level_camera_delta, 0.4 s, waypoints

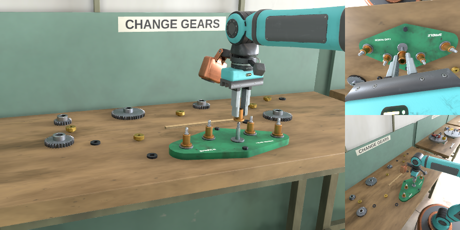R 190 305 1005, 0 100 0, -86 0 -51, 19. Base. Camera 408, 1 30 95, 100 -2 0

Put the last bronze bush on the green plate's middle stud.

R500526500500500500481 B500500500
